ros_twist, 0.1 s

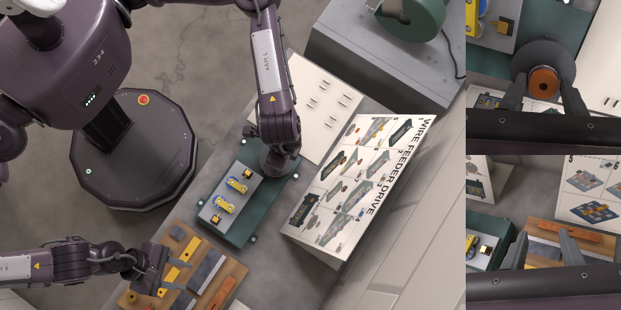R 542 -250 219, 68 25 -69, 35 -94 0, 40. L 562 139 131, 0 0 -100, -20 98 0, 45. Base. Camera 633 -167 1401, -13 18 -97, 82 57 0

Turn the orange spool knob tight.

right_twist: {linear: {x: 0.000, y: 0.000, z: 0.000}, angular: {x: 0.00, y: 0.00, z: 0.00}}
right_gripper: {position: 0.040}
left_twist: {linear: {x: 0.000, y: 0.000, z: 0.000}, angular: {x: 0.00, y: 0.00, z: 0.00}}
left_gripper: {position: 0.025}
cmd_vel: {linear: {x: 0.000, y: 0.000}, angular: {z: 0.00}}
